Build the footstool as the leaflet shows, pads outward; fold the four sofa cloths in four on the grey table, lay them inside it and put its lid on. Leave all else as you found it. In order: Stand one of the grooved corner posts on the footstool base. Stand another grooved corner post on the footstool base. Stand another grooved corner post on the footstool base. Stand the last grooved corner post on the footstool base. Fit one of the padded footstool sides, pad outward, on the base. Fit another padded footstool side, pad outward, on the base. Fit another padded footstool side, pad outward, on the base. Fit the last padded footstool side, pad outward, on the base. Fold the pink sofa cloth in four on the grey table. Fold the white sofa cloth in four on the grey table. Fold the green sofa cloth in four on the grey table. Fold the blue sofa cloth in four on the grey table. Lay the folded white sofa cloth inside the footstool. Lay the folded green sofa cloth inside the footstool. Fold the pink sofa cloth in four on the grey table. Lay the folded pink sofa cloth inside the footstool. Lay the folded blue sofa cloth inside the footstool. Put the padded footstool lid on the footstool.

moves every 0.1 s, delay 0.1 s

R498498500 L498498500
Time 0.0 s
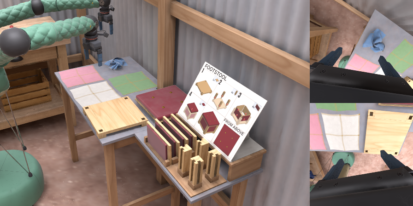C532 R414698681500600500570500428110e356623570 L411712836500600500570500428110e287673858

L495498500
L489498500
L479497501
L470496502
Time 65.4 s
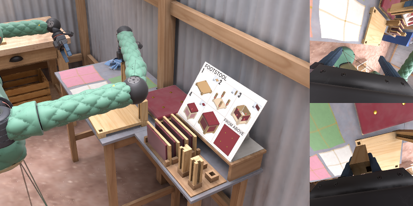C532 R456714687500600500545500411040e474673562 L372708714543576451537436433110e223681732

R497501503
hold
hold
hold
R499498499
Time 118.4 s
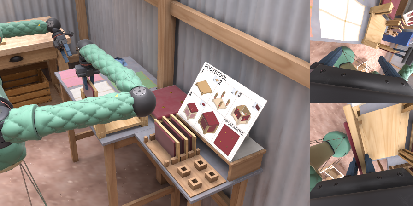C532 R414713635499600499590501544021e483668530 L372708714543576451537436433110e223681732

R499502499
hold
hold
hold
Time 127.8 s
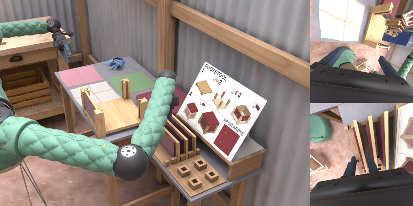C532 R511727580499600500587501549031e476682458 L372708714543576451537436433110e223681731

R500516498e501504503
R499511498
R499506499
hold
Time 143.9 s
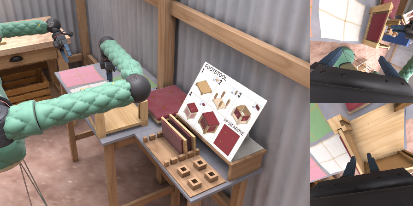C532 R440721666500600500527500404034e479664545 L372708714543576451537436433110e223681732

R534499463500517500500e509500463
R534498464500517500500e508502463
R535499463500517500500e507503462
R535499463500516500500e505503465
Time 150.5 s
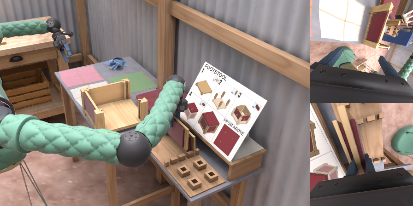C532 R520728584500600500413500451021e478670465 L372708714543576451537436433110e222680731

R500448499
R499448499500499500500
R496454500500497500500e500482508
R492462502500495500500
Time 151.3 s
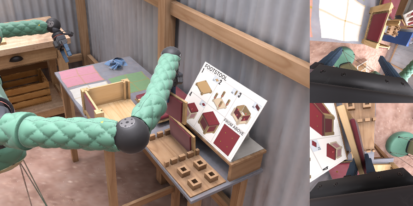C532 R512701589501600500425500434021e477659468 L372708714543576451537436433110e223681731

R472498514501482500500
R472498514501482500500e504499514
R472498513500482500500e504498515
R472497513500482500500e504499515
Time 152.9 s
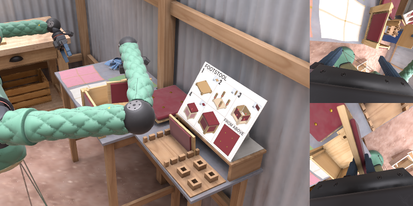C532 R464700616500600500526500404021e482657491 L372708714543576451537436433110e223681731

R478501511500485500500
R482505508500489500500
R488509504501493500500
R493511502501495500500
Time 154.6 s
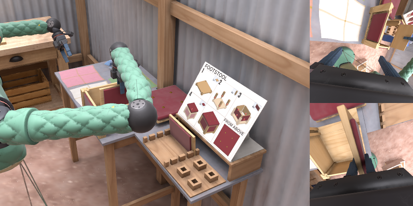C532 R456709621500600500545500411021e483662498 L372708714543576451537436433110e223681731

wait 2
R499500499
R499502499e501502504
R499503498e500500505
R500502498
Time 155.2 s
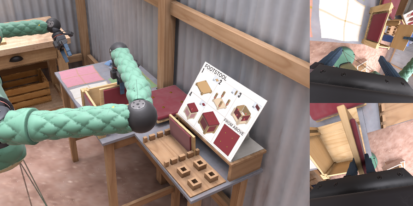C532 R456710621500600500545500411021e483662498 L372708714543576451537436433110e223680731

R500502499
R500503499
R499503499
R499503498
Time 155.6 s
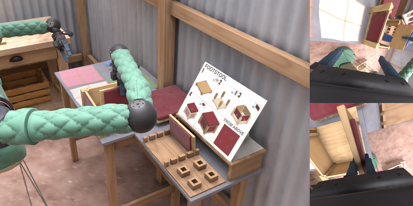C532 R456712621500600500545500411021e483662498 L372708714543576451537436433110e223681731

R499503498
R500502498
R500501499
hold
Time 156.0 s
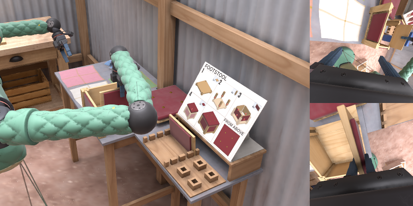C532 R456714621500600500545500411021e484663497 L372708714543576451537436433110e223681731

hold
hold
R499499498
R499501498
R500503499
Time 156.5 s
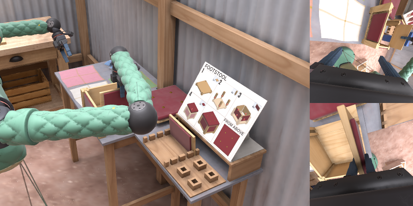C532 R456715621500600500545500411021e484664497 L372708714543576451537436433110e223681731

R500504499
R499504498
R499505498
R500504499
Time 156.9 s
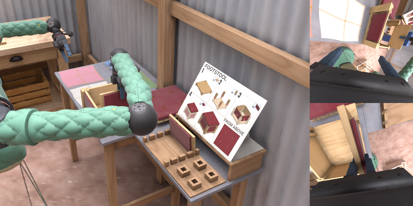C532 R456717621500600500545500411021e484665497 L372708714543576451537436433110e223681731

R500504499
R500504498
R499504498
R499503499
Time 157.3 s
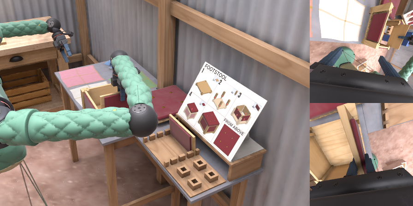C532 R456720621500600500545500411021e484667497 L372708714543576451537436433110e223681731

R499503499
R500504499
R500504499
R500504498
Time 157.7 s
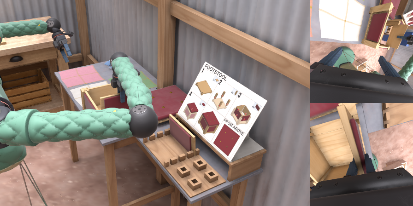C532 R456722621500600500545500411021e484668498 L372708714543576451537436433110e223681731

R499504498
R499504499
R500504499
R500504499
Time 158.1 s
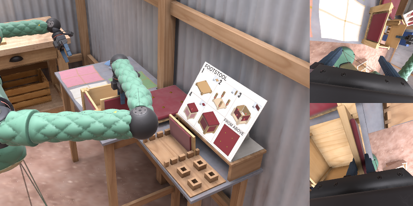C532 R456725621500600500545500411021e484669498 L372708714543576451537436433110e223681731

R499504498
R499504498
R500504498
R500504499e501503503
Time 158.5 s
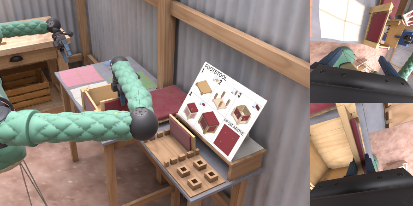C532 R456727621500600500545500411021e484671497 L372708714543576451537436433110e223681731

R499504499e501502503
R499504499e501503503
R500504499e501504503
R500504499
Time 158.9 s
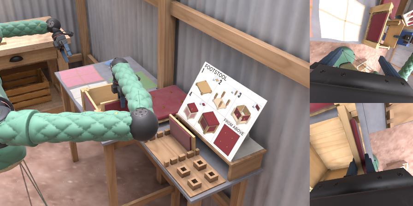C532 R456730621500600500545500411021e484671498 L372708714543576451537436433110e223681731

R499504499
R499504498
R499503498
R500504498
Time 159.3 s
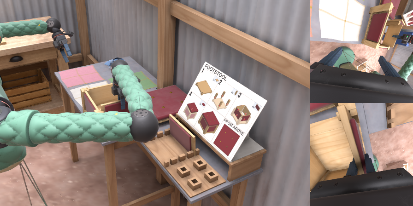C532 R456732621500600500545500411021e485672498 L372708714543576451537436433110e223680731

R500504499
R500504499
R499504499
R499504498
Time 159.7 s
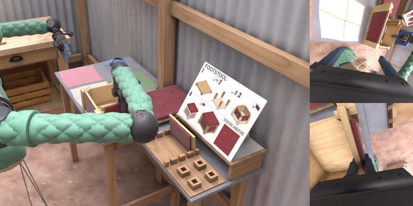C532 R456735621500600500545500411021e485674498 L372708714543576451537436433110e223680731

R500504498
R500504499
R499504499
R499504499
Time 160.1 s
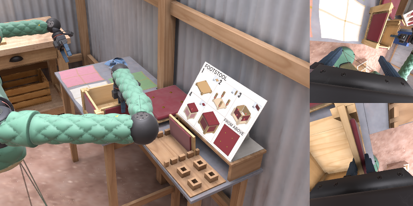C532 R456737621500600500545500411021e485675498 L372708714543576451537436433110e223680731

R499504498
R500504498
R500504499
R500504499
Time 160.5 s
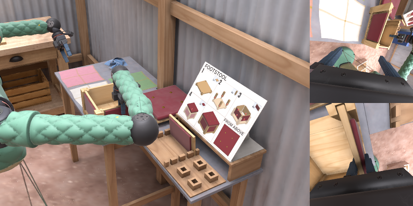C532 R456740621500600500545500411021e485677498 L372708714543576451537436433110e223680731

R499504499
R499506499
R499508498
R500499499
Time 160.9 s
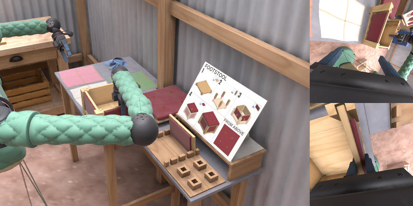C532 R456740621500600500545500411021e485677498 L372708714543576451537436433110e223680732

hold
hold
hold
hold
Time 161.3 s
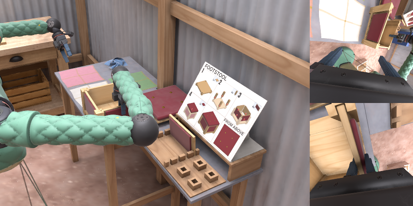C532 R456740621500600500545500411021e485677498 L372708714543576451537436433110e223681732

hold
R499499498500500500513
hold
hold
hold
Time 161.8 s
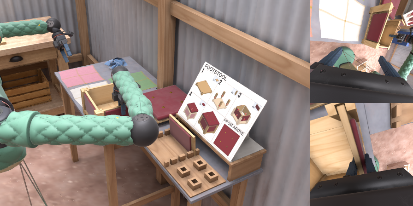C532 R456740621500600500545500411034e485677498 L372708714543576451537436433110e223680731

hold
hold
R499494499
R499488499
R500482499
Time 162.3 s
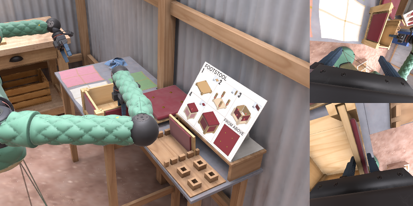C532 R456738621500600500545500411034e485676498 L372708714543576451537436433110e223680731

R500477499
R500470498
R502466498500501500500e499484503
R508471495500505500500e499487498
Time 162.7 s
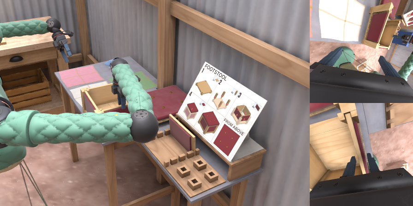C532 R456726621500600500544500410034e484671497 L372708714543576451537436433110e223680731

R516478492500510500500e499493493
R523488489500514501500e499498489
R528495486500517500500e499501487
R531499485500518500500e498500488
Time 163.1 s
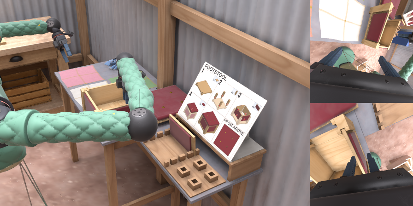C532 R465721617500600500526500403034e484668491 L372708714543576451537436433110e223680732

R530500485500518500500
R530499485500519500500
R530498486500519500500
R530499485500518500500
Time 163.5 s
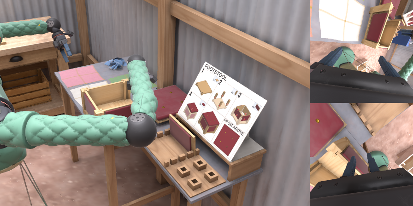C532 R479721611499600500499500400034e483669484 L372708714543576451537436433110e223681731

R531499485500519499500
R531499485500518499500
R531499485500518500500e499501494
R530499485500518500500e499501494
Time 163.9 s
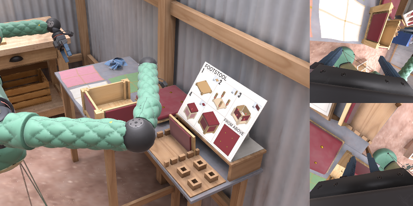C532 R492721605499600500472499404034e481669479 L372708714543576451537436433110e223681731

R530499485500519499500e499500495
R530499485500519499500e499500496
R530498486500518500500
R531498485500519500500
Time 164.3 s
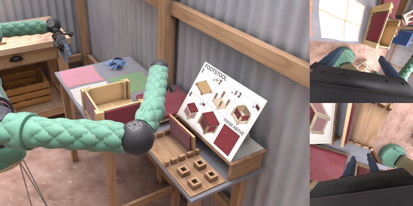C532 R505721599499600500446499416034e481669475 L372708714543576451537436433110e223680731

R530499485500518500500
R531499484500519499500
R531499485500519499500
R530499486500518500500
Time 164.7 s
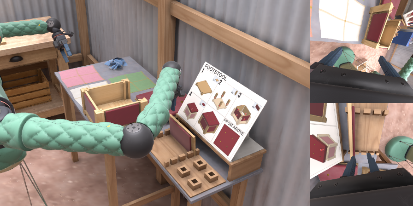C532 R519721593499600500425499434034e480670473 L372708714543576451537436433110e223680731

R528501486500517500500e501502503
R522507489500513499500e501503503
R514513493500508499500e501505503
R506518496500505500500
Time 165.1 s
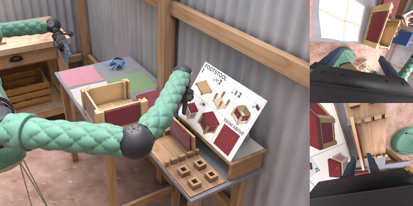C532 R528724589499600500414499450034e480671472 L372708714543576451537436433110e222680731

R502519497
R500517498
R500512498
R499506499
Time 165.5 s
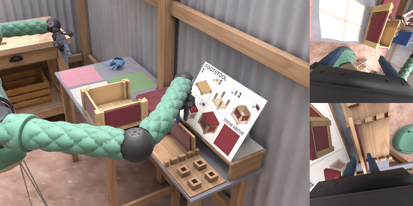C532 R529732589499600500413499451034e480674472 L372708714543576451537436433110e223680731

R499501499
hold
hold
R500503499
R500508499501499499500
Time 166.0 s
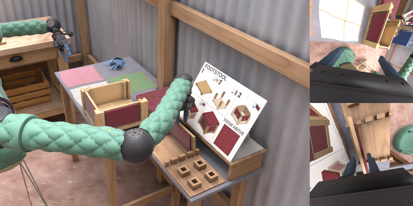C532 R529732589499600500413499451034e480674472 L372708714543576451537436433110e223680731

R500514499
R500519499
R500522499e503508509
R500521499
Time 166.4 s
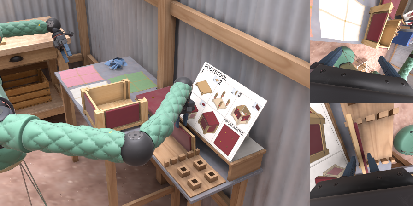C532 R529740589500600500413500451034e480677472 L372708714543576451537436433110e223680731

R499516499
R499510499
R500504499
hold
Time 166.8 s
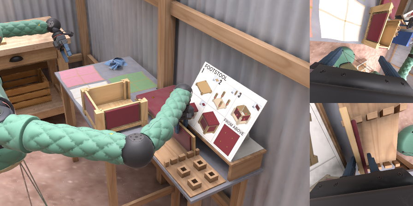C532 R529746589500600500413500451034e480679472 L372708714543576451537436433110e222680731

hold
R500499499500500500496
R501499499500500500491
R501499500
R502499500
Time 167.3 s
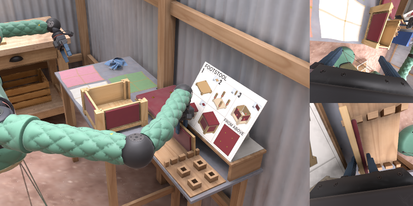C532 R530747589500600500413500451025e481680473 L372708714543576451537436433110e223680731

R502499500
hold
hold
R500499499
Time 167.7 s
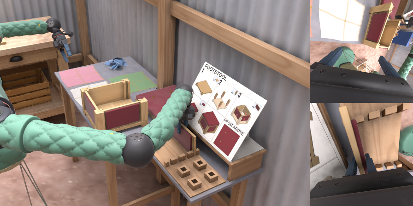C532 R531747590500600500413500451025e481680473 L372708714543576451537436433110e223680731

hold
hold
R499498499500500500475
hold
hold
R500499499
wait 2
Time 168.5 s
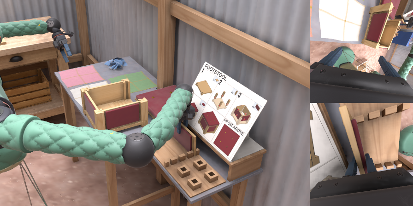C532 R531747590501600500413501451021e481680473 L372708714543576451537436433110e223680731

hold
hold
R499494498
R499489498
R500481499
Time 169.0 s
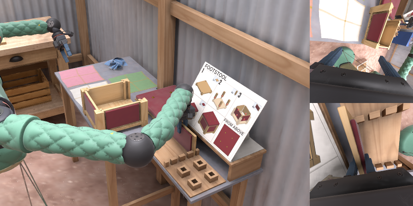C532 R531745590500600500413500451021e481679473 L372708714543576451537436433110e223680731

R499475499
R499467499e501487506
R500462499e501484507
R500457499e501483508
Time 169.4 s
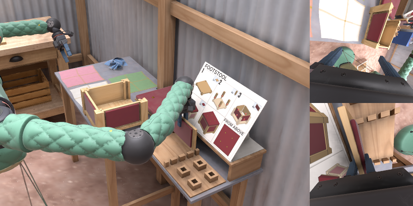C532 R531733590500600500413500451021e480674473 L372708714543576451537436433110e222680731

R500452499
R500451500500499500500
R498453501500498500500
R495463504500494500500
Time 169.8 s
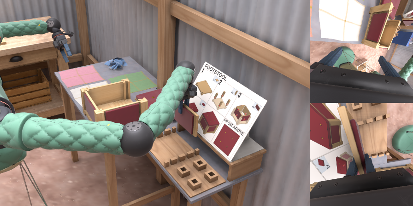C532 R530713591500600500414500449021e480666474 L372708714543576451537436433110e222681731

R492474506500490500500
R489485510500486500500e502492513
R486491512500483500500
R485494513500481500500
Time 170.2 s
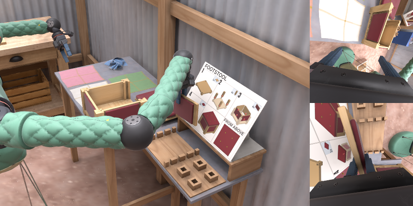C532 R526706595500600500425500434021e480663477 L372708714543576451537436433110e223680731

R485494513500481500500
R486494513500482500500
R486494513500483501500
R485494513500482501500
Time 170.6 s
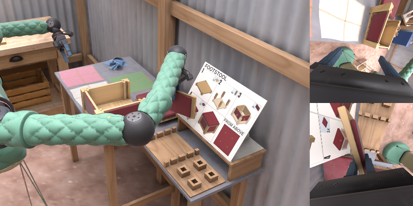C532 R520704601500600500446499416021e481663481 L372708714543576451537436433110e223680731

R485495513501482500500
R486495513501482500500e503499516
R485494513500481500500e503498518
R485493513500482500500e503499518
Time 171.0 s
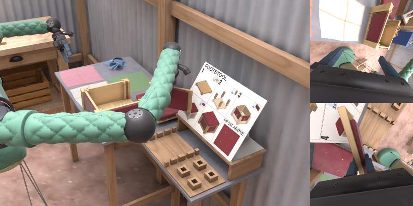C532 R514702607500600500471500404021e482662485 L372708714543576451537436433110e222680731

R485494513500482500500e503501518
R486494513500482500500e502499516
R485495513500482500500
R485494513500482500500
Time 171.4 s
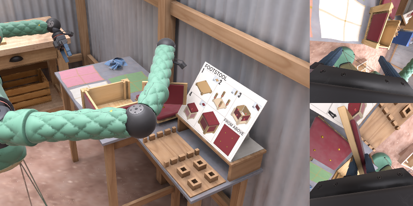C532 R508701614500600500498500400021e482661490 L372708714543576451537436433110e223680731

R486494513500482500500
R485494513500481500500
R485494513500482501500
R485494513501482501500e502500519
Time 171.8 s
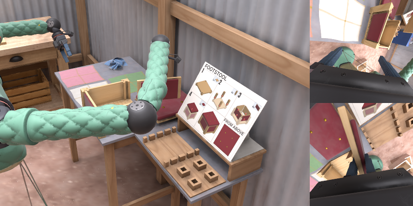C532 R502699620499600499526499403021e483661496 L372708714543576451537436433110e223680731

R486494513501482500500e501497518
R486495513500482500500
R487496513500482500500
R488497514500482500500
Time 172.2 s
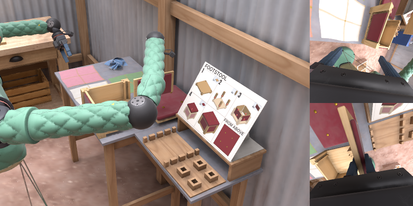C532 R496697626499600499551500414021e483660502 L372708714543576451537436433110e223680731

R488498514500481500500
R489499514501482500500
R489499514501482500500
R488499514500482500500
